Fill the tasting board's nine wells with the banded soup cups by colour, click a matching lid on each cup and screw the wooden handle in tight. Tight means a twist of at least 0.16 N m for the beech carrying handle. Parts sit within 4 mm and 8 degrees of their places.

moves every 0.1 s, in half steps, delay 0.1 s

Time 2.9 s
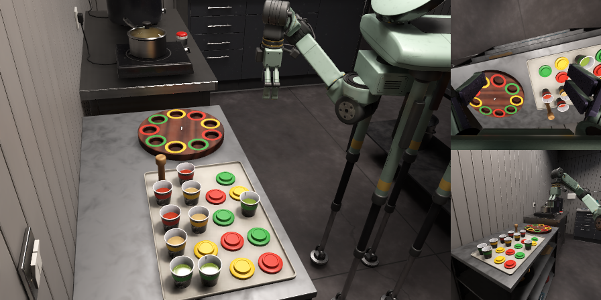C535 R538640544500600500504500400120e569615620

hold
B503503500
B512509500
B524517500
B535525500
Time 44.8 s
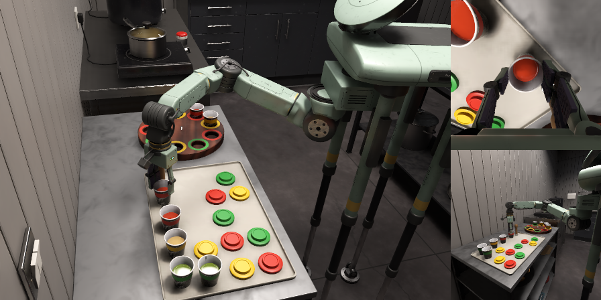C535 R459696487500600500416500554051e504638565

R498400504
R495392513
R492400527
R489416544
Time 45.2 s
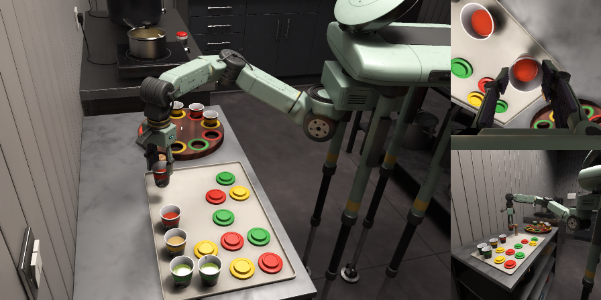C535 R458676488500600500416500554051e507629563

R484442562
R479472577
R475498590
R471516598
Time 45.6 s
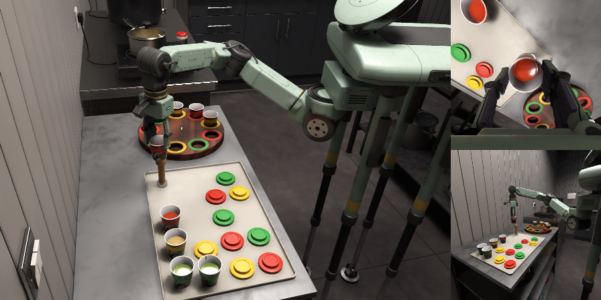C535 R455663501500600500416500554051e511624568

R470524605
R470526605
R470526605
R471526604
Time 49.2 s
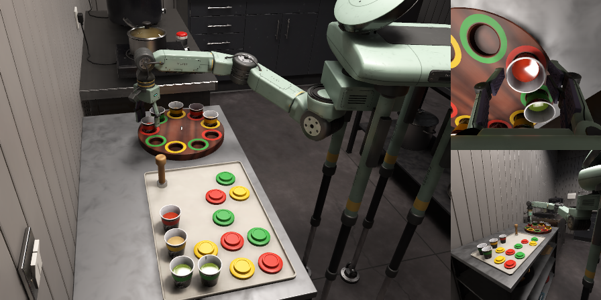C535 R433696582500600500416500554070e521646598

R500460492
R505440479
R514434457
R522438430
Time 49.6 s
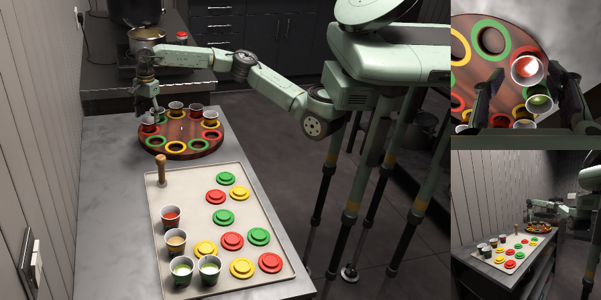C535 R433688580500600500416500554070e521642596

R525456410
R527472400
R530486398
R530496395
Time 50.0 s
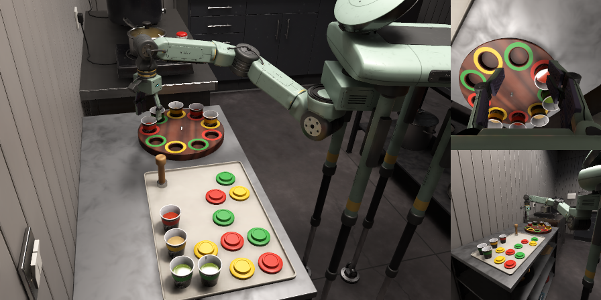C535 R438677562499600500416499554070e521635593

R530498398
R530498395
R530498395
R530500395
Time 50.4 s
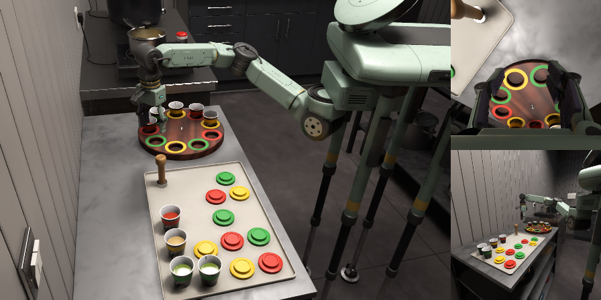C535 R445676539500600501416499554070e518633589

R530500398
R530500398
R530500398
R529498399
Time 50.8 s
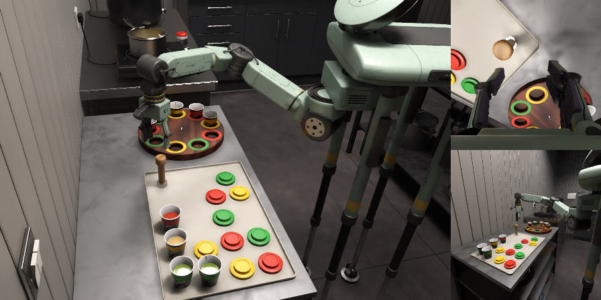C535 R452676516500600500416500554070e513631580

R530498395
R532500393
R530502398
R529502396
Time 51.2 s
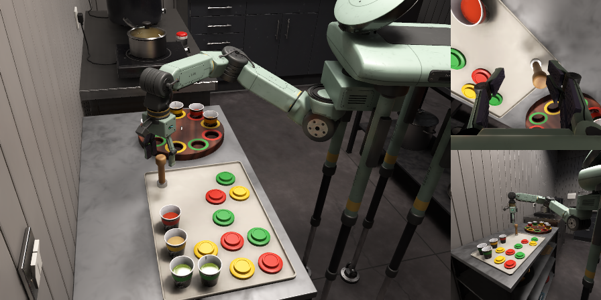C535 R458676493500600501416500554070e508629567

R529510396
R530524400
R525540413
R521556428
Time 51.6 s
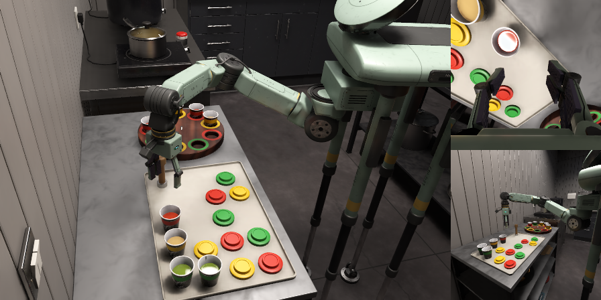C535 R465679471500600501416500554070e504630551

R513556455
R506544480
R502526496
R500510500
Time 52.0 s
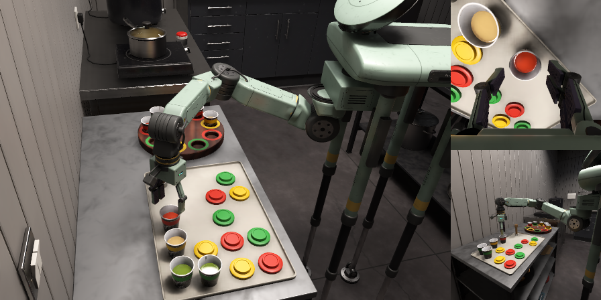C535 R468690460500600501416500554070e501635543

hold
hold
hold
R500514500
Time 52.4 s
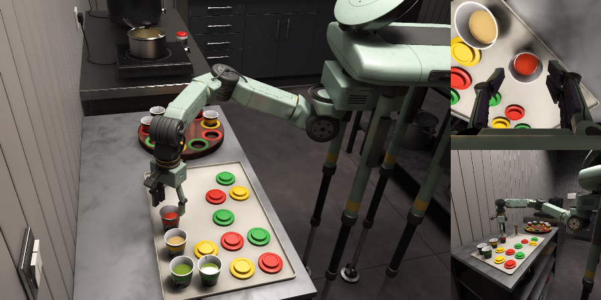C535 R468691459500600500416500554070e501635543

R500526500
R500532500
R500528500
R500518500
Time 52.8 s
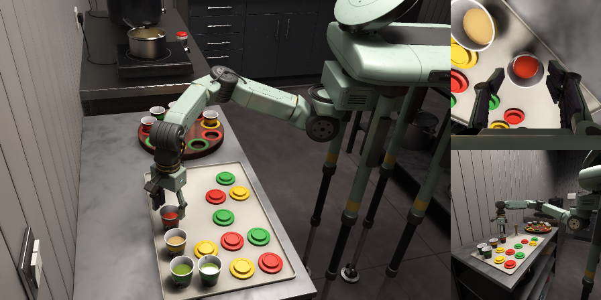C535 R468696459500600500416500554070e501637544

hold
hold
R500500500500500500476
hold
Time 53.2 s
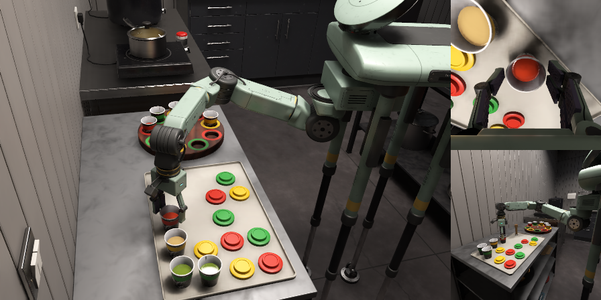C535 R468698459500600500416500554070e500638544

hold
hold
hold
hold
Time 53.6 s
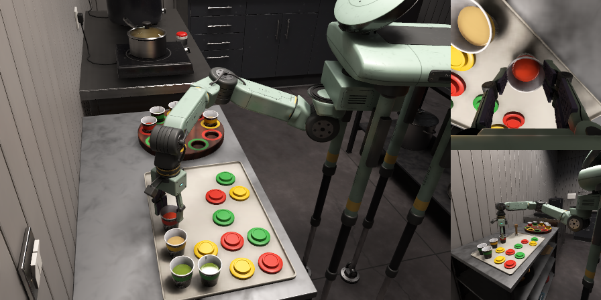C535 R468698459500600500416500554055e500638544

R499498501
R499486501
R500470503
R502444511
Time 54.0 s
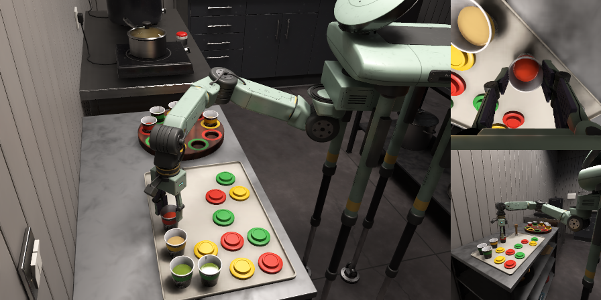C535 R468697460500600500416500554051e500638544

R505422523
R511420544500502500500
R516434564
R517452583501502499500
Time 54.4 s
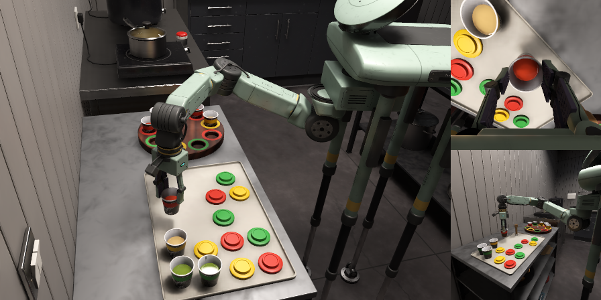C535 R469682465499600500416500554050e503631548

R521472595500502497500
R524492604500502497500
R522506608501502499500
R522512608501502499500
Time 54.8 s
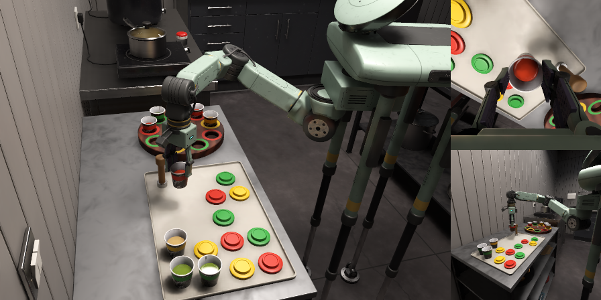C535 R474675485500600499417500555050e510627568

R524512607501502499500
R525514611501502499500
R524514607501502499500
R524514607
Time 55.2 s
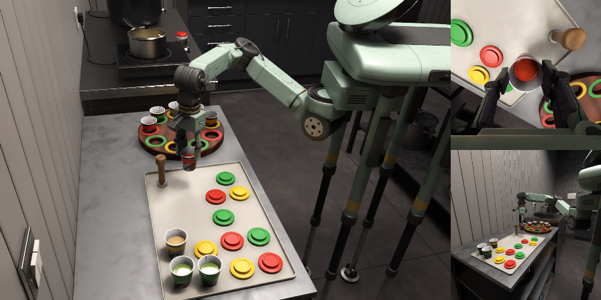C535 R479678509499600500418500557050e521628589

R523514610500502497500
R523512610
R524512607500502500500
R522514605
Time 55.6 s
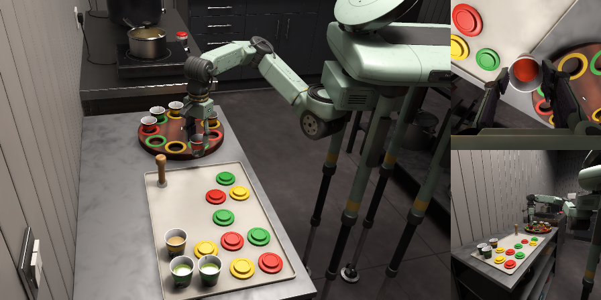C535 R484681533500600499418500558050e536633606

R522512605501502499500
R523514610501504499500
R524516607
R522516600e578514531
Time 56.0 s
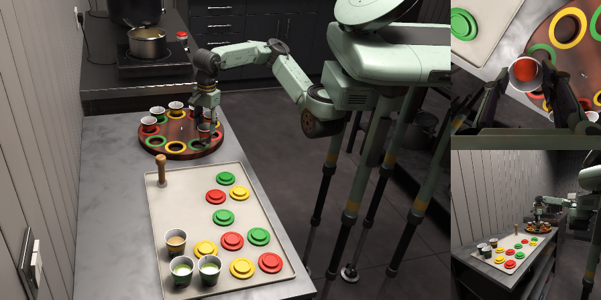C535 R489684557500600500420500560050e554639619

R520518591501502499500e574496521
R514518564e549496511
R506516536e527504508
R502512514
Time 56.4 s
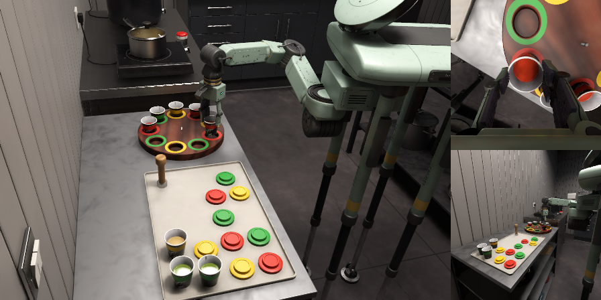C535 R494688575500600499420500560050e569640624

hold
hold
hold
R500512500
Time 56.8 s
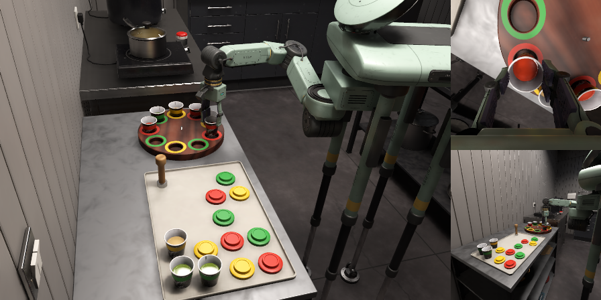C535 R494689577500600500420500560050e570641624

R500524500
R500530500
R500528497
R501516499
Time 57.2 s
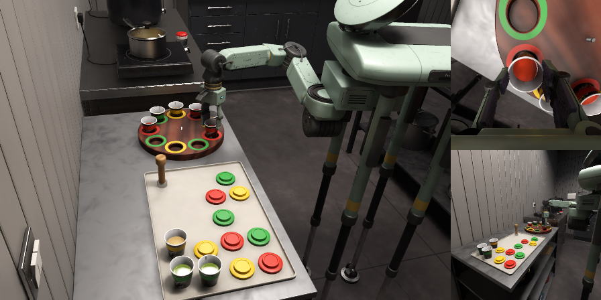C535 R494694577500600500420500560050e570643625

R500504500
R500500500500502500500
hold
hold
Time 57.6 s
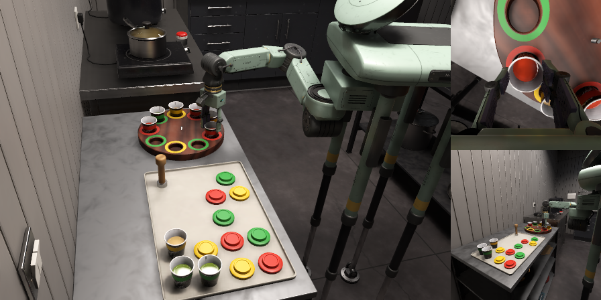C535 R494696577500600500421500561050e570644625

R500500500500500500520
hold
hold
hold
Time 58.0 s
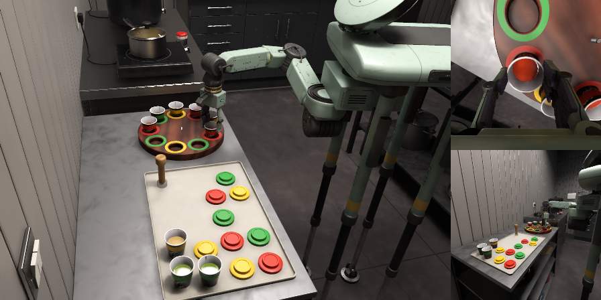C535 R494696577500600500421500561057e570644625

hold
hold
R500498500
R500486500
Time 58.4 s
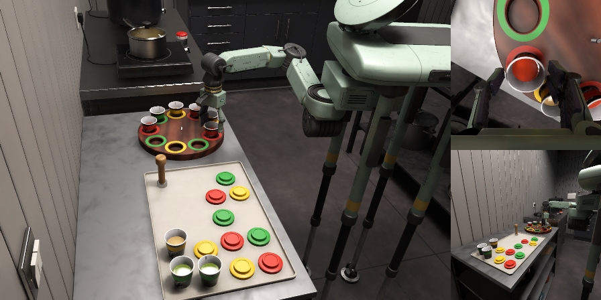C535 R494696577500600500421500561070e570644625

R500472497
R498464477
R496460452
R493468422
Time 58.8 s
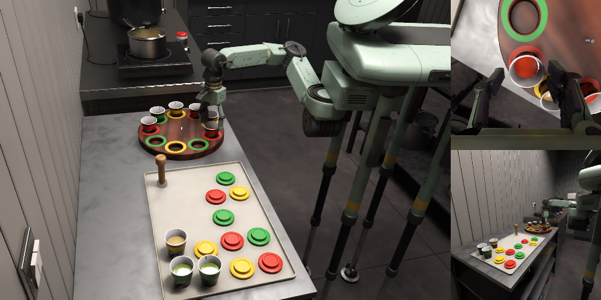C535 R494690575500600500421500561070e569641624

R492478401500502500500
R491490391
R492496389
R493500391
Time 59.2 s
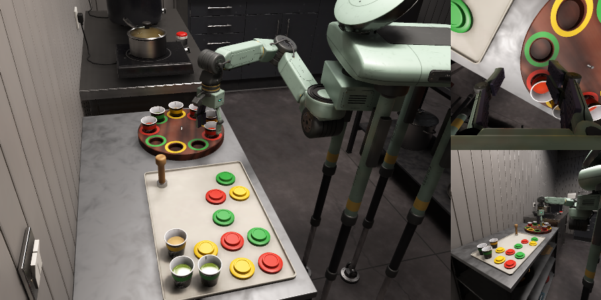C535 R492685555500600500421500562070e556634618

R491502388499502501500
R491504391e412510448
R492504389497502500500e408518441
R491504391e423500435
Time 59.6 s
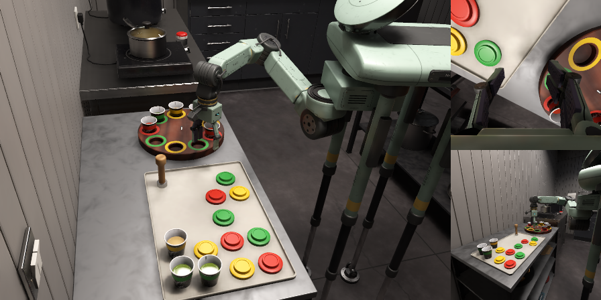C535 R490685531500600501422499563070e538631607

R491502391500502500500e430482423
R492502389e426504418
R491502391499502501500e426524418
R491504391e436514412
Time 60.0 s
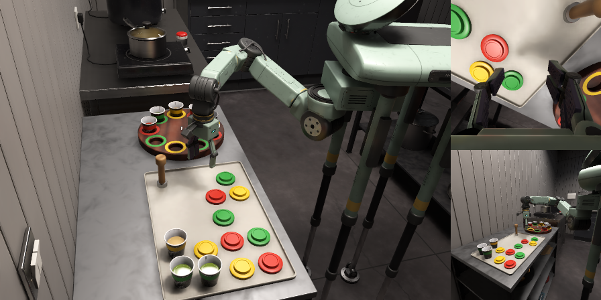C535 R488686506501600501423500564070e520631590

R491504394e449500408
R492502392499502501500
R492502392
R491502391499502501500
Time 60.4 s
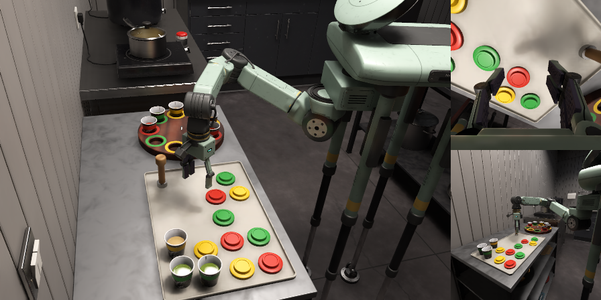C535 R486687482500600500424500565070e508633570

R491502391
R491502391499502501500
R489502392
R489504389
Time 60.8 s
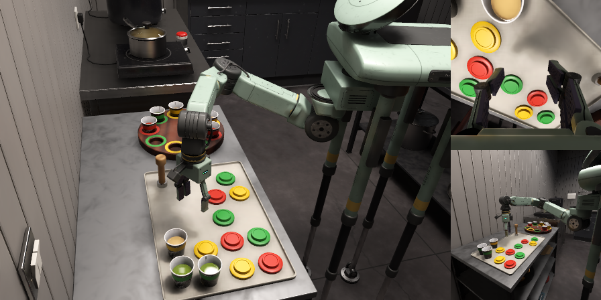C535 R484687458501600501425500566070e502632546

R491504391499502501500
R491504391
R489504392
R489508401499502501500
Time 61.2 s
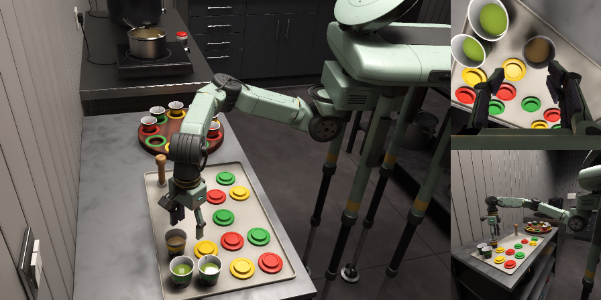C535 R483688433501600501426500567070e503635521

R491512409
R494514435
R493514466
R495508489
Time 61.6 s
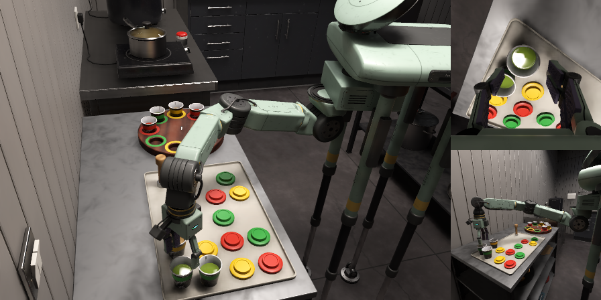C535 R481690414501600501426500567070e509640499

hold
hold
hold
R497512500
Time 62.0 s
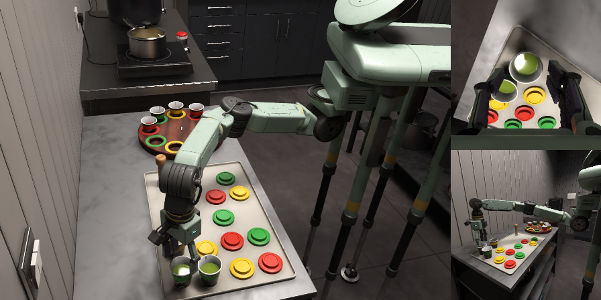C535 R481691413500600500426500567070e510640498

R497526500
R500532500
R500530500
R499518501
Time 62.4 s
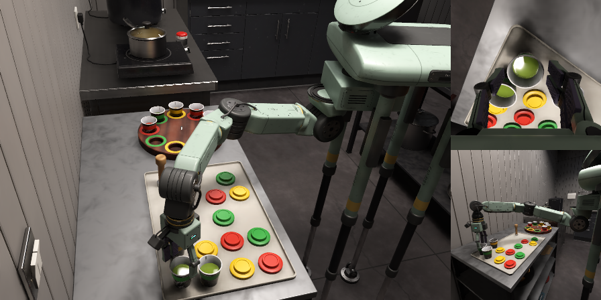C535 R480696413500600500426500567070e509642498

hold
R500500500
R500500500500502500476
R500500500
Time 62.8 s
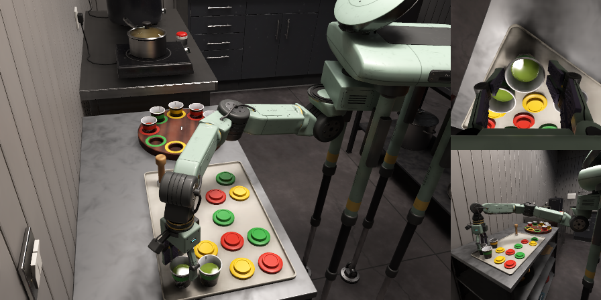C535 R480698413500600500426500567070e508643498

R500500500500500500500
hold
hold
hold
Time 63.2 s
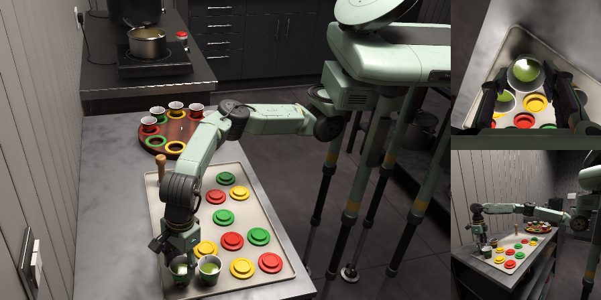C535 R480698413500600500426500568055e508643498

R500498500
R500486500
R499470501
R498444507500498500500
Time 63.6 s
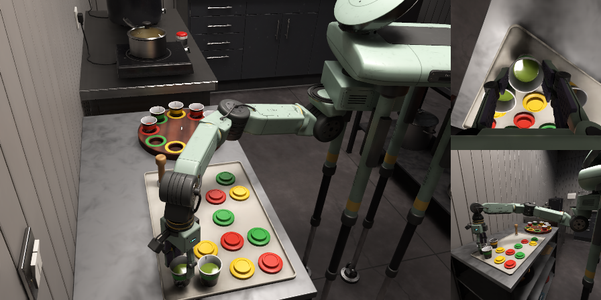C535 R480697413500600500426500568051e509643498

R497422517500496500500
R492412532500496500500
R489414549500494500500
R482426566500492500500
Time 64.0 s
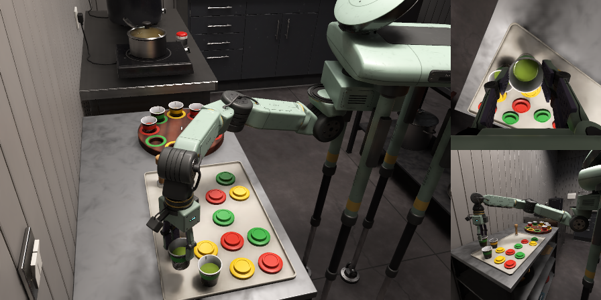C535 R479682417500600500425500566051e510636501

R479442580501492499500
R476460591501494499500
R473474600501494499500
R474486601500492500500
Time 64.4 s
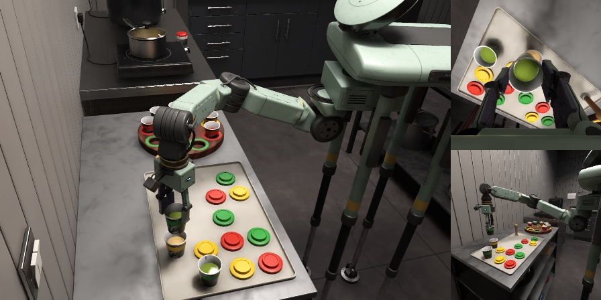C535 R475668434500600500421500562051e507628516

R473494602500492500500
R473496605501494499500
R474494604501494499500
R473494605501492499500
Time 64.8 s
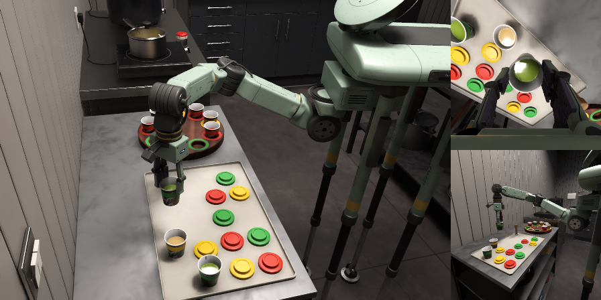C535 R469666456500600499418500558051e505626537

R471494604501492499500
R473496602501494499500
R473496602500494500500
R474496604500492500500
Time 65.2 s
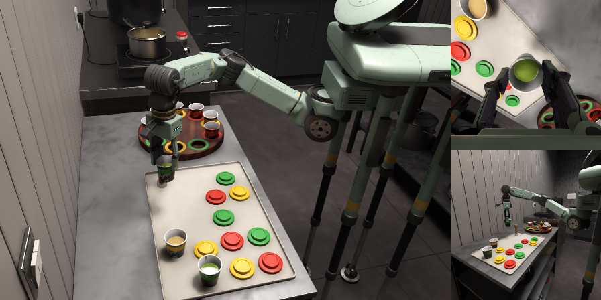C535 R463665479500600500415500553051e506626556

R473494602501492499500
R473494605501494499500
R471494604500494500500
R473494602501492501500
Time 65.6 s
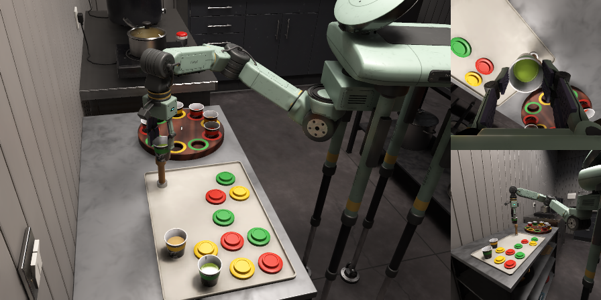C535 R458664502500600499412501548051e511627571

R474496604503492500500
R474496604501494499500
R473496605500494500500
R473498602500494500500
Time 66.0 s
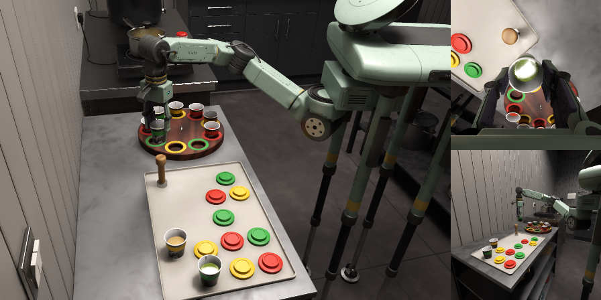C535 R452663525500600500410500543051e516629582

R473504600501494501500
R474520595501492501500
R477536590500492500500
R479556577500494500500
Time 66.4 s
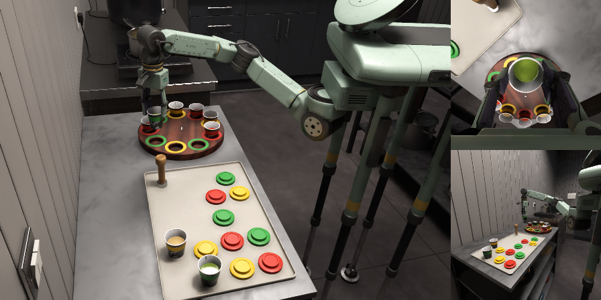C535 R446665547500600500408500538051e520632590

R484572562501494501500
R489584544503492500500
R494580525500492500500
R497560511500496500500
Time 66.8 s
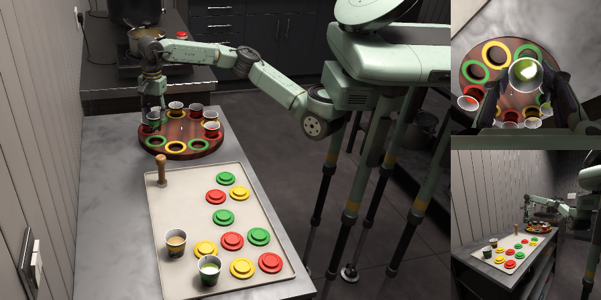C535 R443680561500600500406500533051e522640597

R500540506501496501500
R500516500
R500502500500500500500
hold
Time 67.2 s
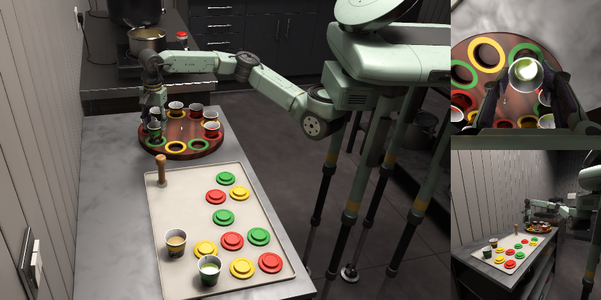C535 R442689563500600500405500530051e523645600

hold
R500512497
R500526497
R501530499
